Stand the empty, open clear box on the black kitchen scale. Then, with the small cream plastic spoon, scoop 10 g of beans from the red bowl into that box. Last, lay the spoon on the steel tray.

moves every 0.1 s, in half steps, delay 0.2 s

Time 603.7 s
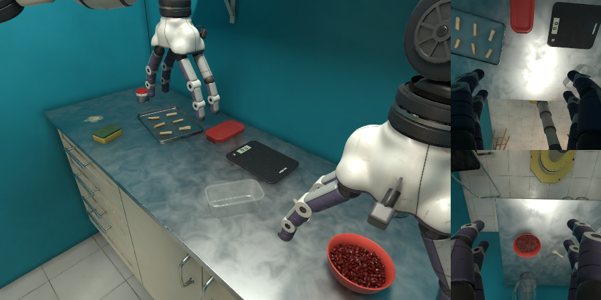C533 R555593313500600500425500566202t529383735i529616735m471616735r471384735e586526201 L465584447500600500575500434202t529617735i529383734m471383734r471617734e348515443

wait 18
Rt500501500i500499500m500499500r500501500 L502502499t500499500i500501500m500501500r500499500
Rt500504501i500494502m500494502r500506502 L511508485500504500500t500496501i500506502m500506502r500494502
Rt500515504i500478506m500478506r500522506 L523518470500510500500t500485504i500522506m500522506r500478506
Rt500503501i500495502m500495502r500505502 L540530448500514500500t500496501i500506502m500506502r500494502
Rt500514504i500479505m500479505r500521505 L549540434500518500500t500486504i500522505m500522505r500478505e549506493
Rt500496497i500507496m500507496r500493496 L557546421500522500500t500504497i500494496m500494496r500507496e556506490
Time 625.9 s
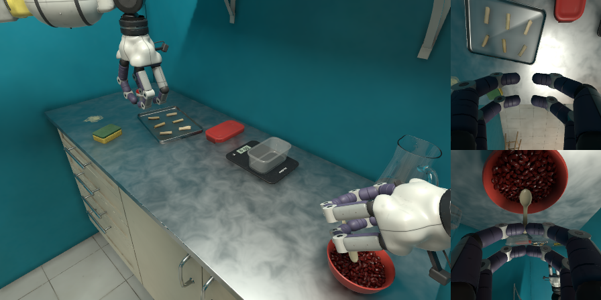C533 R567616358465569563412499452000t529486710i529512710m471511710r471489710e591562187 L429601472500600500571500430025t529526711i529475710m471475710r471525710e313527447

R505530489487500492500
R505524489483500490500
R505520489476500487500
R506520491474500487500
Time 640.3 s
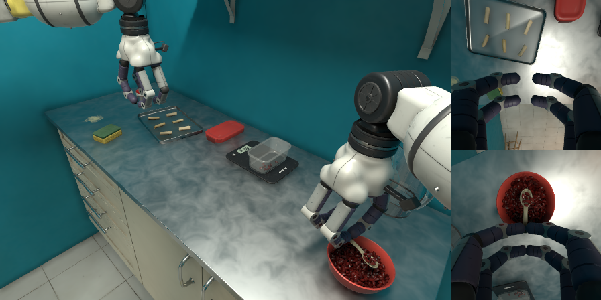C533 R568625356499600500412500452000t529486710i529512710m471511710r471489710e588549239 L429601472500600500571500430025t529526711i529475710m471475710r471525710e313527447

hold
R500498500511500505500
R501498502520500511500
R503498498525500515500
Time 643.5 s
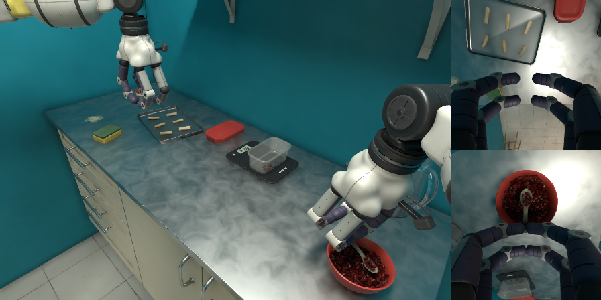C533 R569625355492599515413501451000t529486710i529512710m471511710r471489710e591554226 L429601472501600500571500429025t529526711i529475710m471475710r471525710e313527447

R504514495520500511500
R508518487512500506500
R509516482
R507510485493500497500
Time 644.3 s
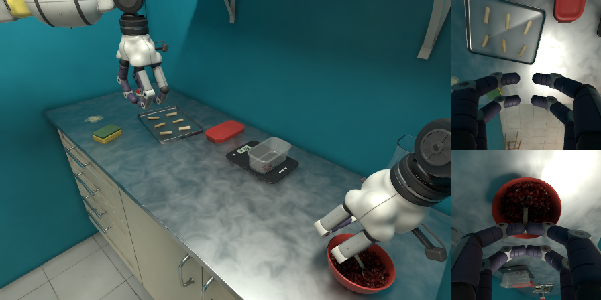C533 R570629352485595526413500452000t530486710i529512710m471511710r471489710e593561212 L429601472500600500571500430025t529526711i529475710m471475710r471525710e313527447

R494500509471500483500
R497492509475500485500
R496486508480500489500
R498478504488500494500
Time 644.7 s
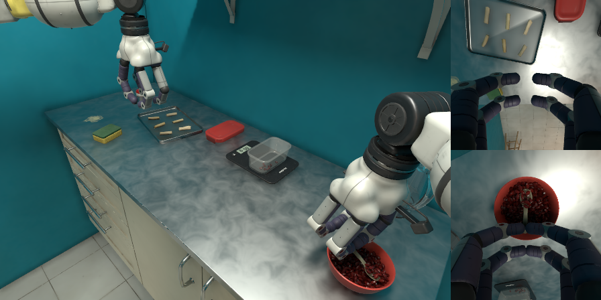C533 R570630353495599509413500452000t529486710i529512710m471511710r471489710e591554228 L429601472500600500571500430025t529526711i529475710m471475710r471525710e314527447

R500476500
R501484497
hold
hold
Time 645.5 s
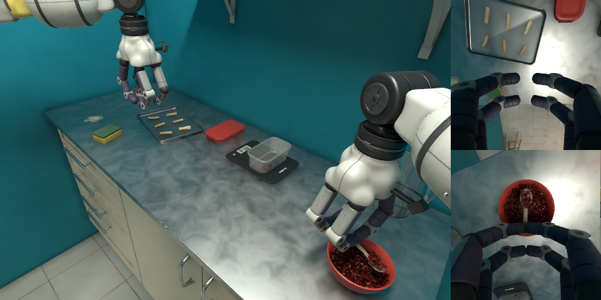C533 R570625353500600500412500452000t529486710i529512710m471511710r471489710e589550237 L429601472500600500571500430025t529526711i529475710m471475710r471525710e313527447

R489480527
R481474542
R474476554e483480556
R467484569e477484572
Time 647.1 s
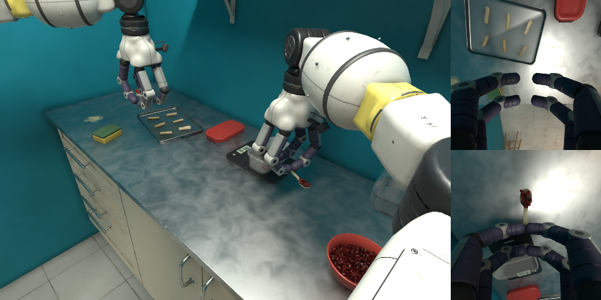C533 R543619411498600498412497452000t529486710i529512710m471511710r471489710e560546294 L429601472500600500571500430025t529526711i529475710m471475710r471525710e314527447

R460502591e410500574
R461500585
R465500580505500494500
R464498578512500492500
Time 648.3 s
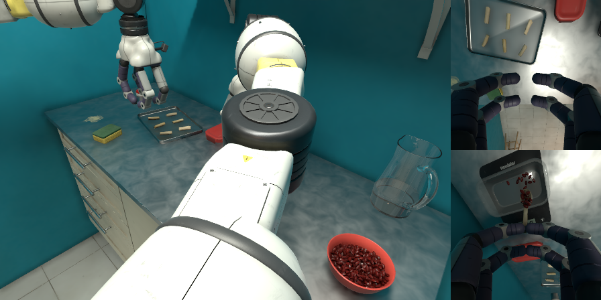C533 R520616458496598518413505451000t529486710i529512710m471511710r471489710e514549327 L428601472500600500571500430025t529526711i529475710m471475710r471525710e313527447

R511490485528498522500e639540416
R512488482531498520500e631560412
R515488480534498521500
R517488479536498524500
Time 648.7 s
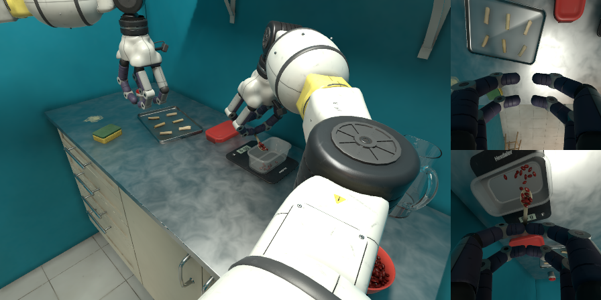C533 R522614457483592534412502452000t529486710i529512710m471511710r471489710e538552314 L429601472501600500571500430025t529526711i529475710m471475710r471525710e313527448

R515490475534498525500
R518492473534498525500
R516494474533498523500
R516496474532498522500e556578415
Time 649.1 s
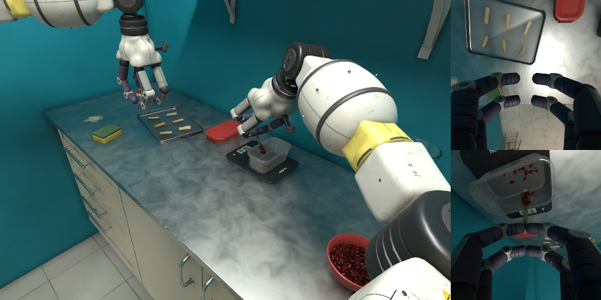C533 R524611454472578555412502452000t529486710i529512710m471511710r471489710e561565295 L429601472501600500571500429025t529526711i529475710m471475710r471525710e313527447

R511498478527498518500
R510498483519498514500
R506500491
hold
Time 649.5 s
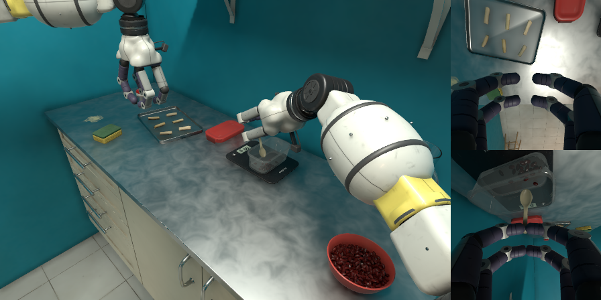C533 R526609450463561570412501452000t529486710i529512710m471511710r471489710e573579278 L429601472501600500571500430025t529526711i529475710m471475710r471525710e313527448

hold
hold
hold
R500480500
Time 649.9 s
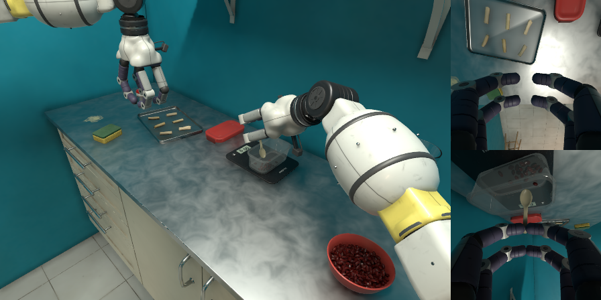C533 R526609449461559571412500452000t529486710i529512710m471511710r471489710e574583275 L429601472500600500571500430025t529526711i529475710m471475710r471525710e313527447

R497462499
R485450493492500496500
R469456487484498491500
R451480483476496487500e484426530
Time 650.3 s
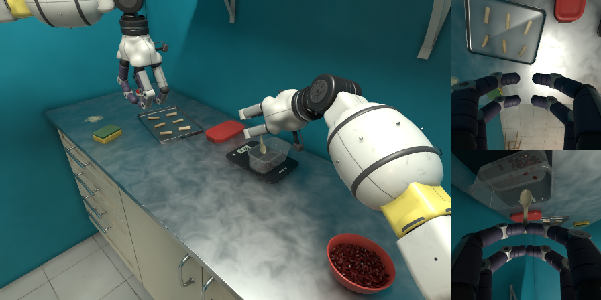C533 R526604449461559570412500452000t529486710i529512710m471511710r471489710e574582276 L429601472500600500571500430025t529526711i529475710m471475710r471525710e313527447

R441510475470496482500e475428541 Le500500500
R438526470468496481500e468434549 Le500502500
R438532470468496481500
R440530469466496479500
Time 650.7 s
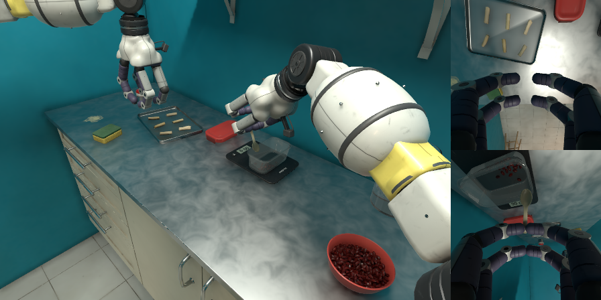C533 R516602444466574558413500450000t529486710i529512710m471511710r471489710e571568282 L429601472500600500571500430025t529526711i529475710m471475710r471525710e313527448

R440532466466496479500
R440532466466496479500
R442536465466496479500e438456562
R439538462466496479500e434458563
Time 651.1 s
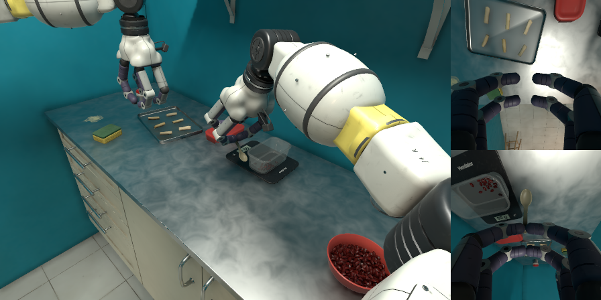C533 R503610436476589539415500448000t529486710i529512710m471511710r471489710e563558292 L429601472500600500571500430025t529526711i529475710m471475710r471525710e314527448

R441536460466496479500e430464561
R442542458465496478500
R447544462468498478500
R454558466474498484500
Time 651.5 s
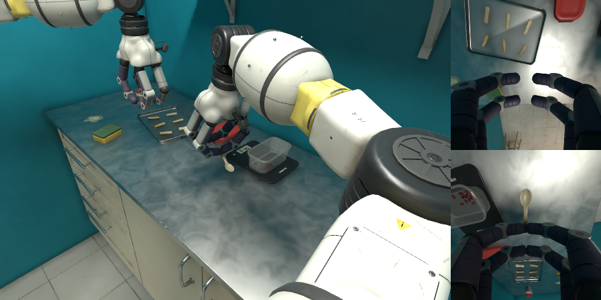C533 R491618427489598517416500446000t529486710i529512710m471511710r471489710e550550304 L429601472500600500571500430025t529526711i529475710m471475710r471525710e314527448

R470566477482498488500
R486570487e479520519
R495564496496498498500
R500550500
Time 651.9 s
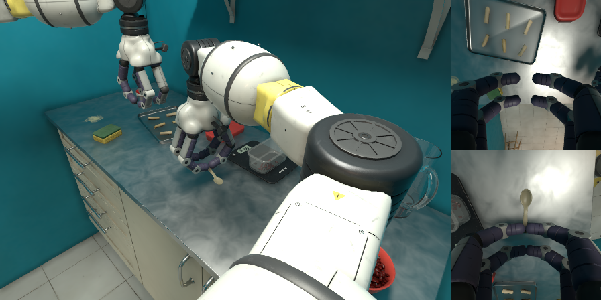C533 R484630420500600501417500445000t529486710i529512710m471511710r471489710e539551314 L429601472500600500571500430025t529526711i529475710m471475710r471525710e313527448

R500540500
R500528500
R500518500t500502499i500497498m500497499r500503499
R500508500t500501500i500499500m500499500r500501500
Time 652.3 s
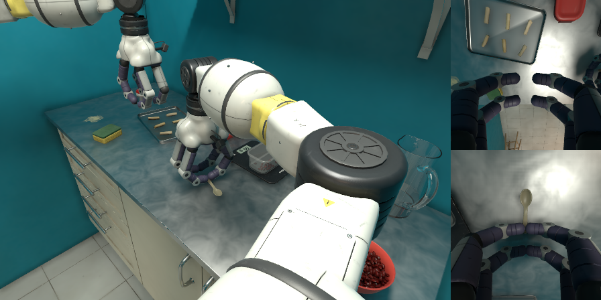C533 R483641420500600500417500444000t530486710i529512710m471511710r471489710e538556315 L429601472500600500571500430025t529526711i529475710m471475710r471525710e313527448

Rt500499500i500501500m500501500r500499500
Rt500496500i500503500m500503500r500497500
Rt500494500i500506500m500505500r500495500
Rt500492500i500511500m500510500r500490500
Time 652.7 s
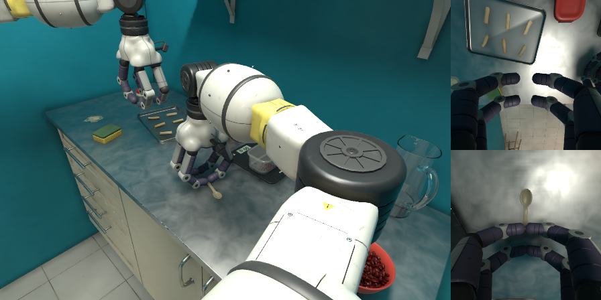C533 R483643420500600500417500444001t530485710i529512710m471512711r471488711e538557315 L429601472500600500571500430025t529526711i529475710m471475710r471525710e313527448

Ri500509500m500509500
Rt500497500i500505500r500494500
hold
hold
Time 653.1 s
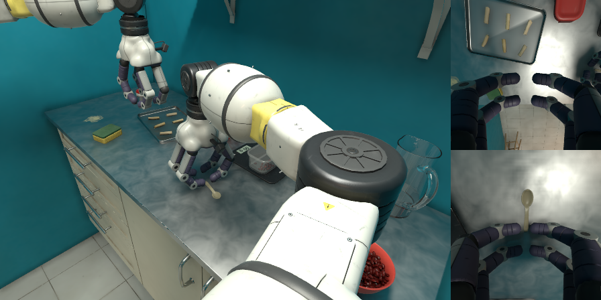C533 R483643420500600500417500444020t529477710i529522710m471521710r471479710e538557315 L429601472500600500571500430025t529526711i529475710m471475710r471525710e313527448

hold
hold
R500482500 L512506489500512500500
R502462499 L528512473500526500500
R503438498e496464498 L545520457500542500500e537496504
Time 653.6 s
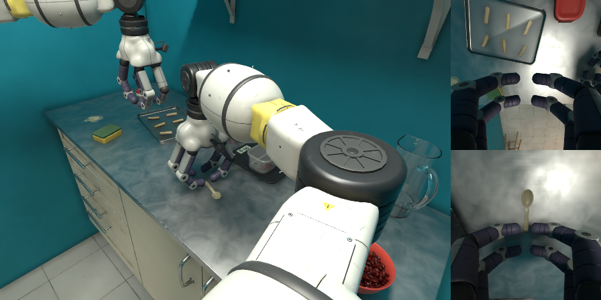C533 R483642419500600500417500444021t529477711i529523710m471523710r471477710e538557315 L429601472500600500570500429025t529526711i529475710m471475710r471525710e313527448

R505428494e499458496 L556524447500552500500
R519426482e516458481 L564528441500560500500
R538436467 L566530440502562499500
R555450450 L566528437502562499500
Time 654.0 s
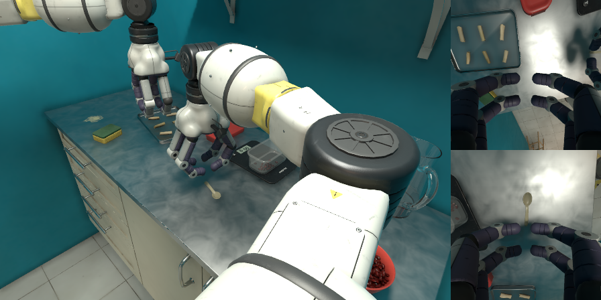C533 R484631419500600501417500444020t529477711i529523710m471523710r471477710e538551314 L437605464500600500548500412026t529526711i529475710m471475710r471525710e321527448

R566458440 L566528437499560498500
R571462434e564482438 L567528439499562498500e562510501
R571464434e559480437 L564532438499562498500e563508500
R569464435e553482439 L564528438499560498500e562512498
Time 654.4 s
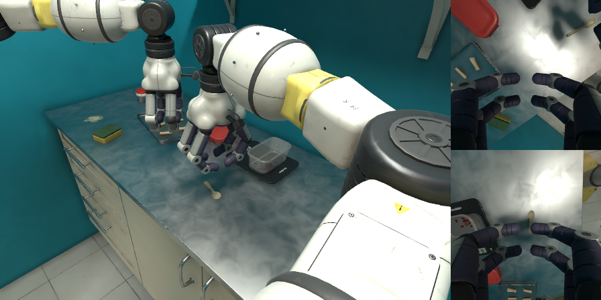C533 R496618408501600502417502444020t529477711i529523710m471523710r471477710e549545304 L453612449500600501496501400026t529526711i529475710m471475710r471525710e334529450

R569464435e550484439 L564528438499560498500e564516497
R573464433e548486435 L567530439499562498500e570518495
R569464435e544488438 L566530440499560498500e568518492
R564464438e538488439 L563534440499560498500e569520491
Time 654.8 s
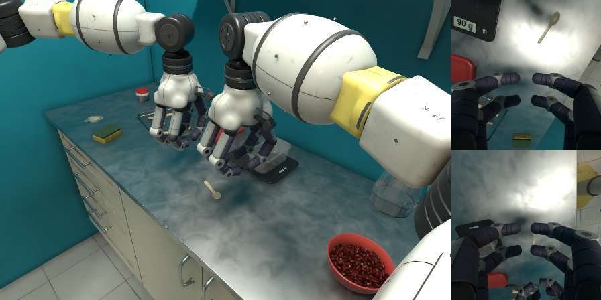C533 R511610394500600502417501444020t529477711i529523710m471523710r471477710e562541289 L467619436500600501451501413026t529526711i529475710m471475710r471525710e349531449

R561470443e531490447 L559538442499556498500e565524492
R548478457e523492460 L547546455499544498500e551528494
R532486473e513494476 L532552473499528498500e532528497
R514494488 L514550488501514497500
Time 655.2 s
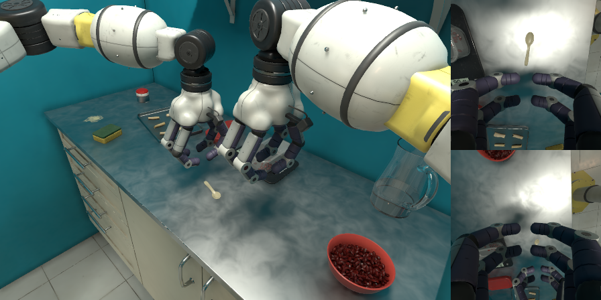C533 R524602381500600502417501444020t529477711i529523710m471523710r471477710e572538275 L481626423499600500418500442026t529526711i529475710m471475710r471525710e364536447

L502540496
R500502500 L498520501
L499506503
L500500500499500498500
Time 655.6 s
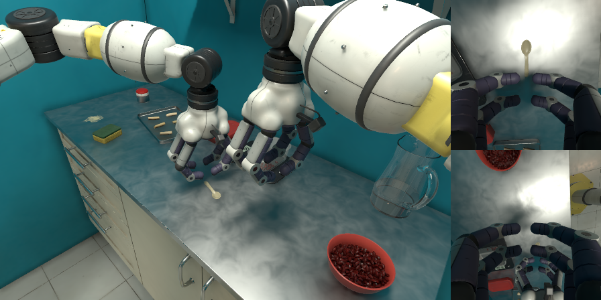C533 R527601379500600501417500444020t529477711i529523710m471523710r471477710e574538271 L484636420499600501413500451026t529526711i529475710m471475710r471525710e370541446

hold
R500500500 L498502501
L498514501500498500500
L497526499498496501500
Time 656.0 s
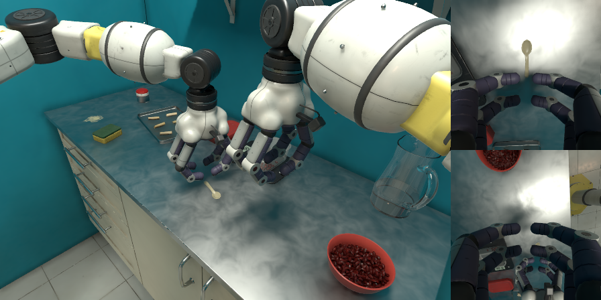C533 R527601379500600500417500444020t529477711i529523710m471523710r471477710e573538272 L484636420500600500413501451026t529526711i529475710m471475710r471525710e369541447

L496530501
R500500500 L497526502499498498500
L498518501
L500516500
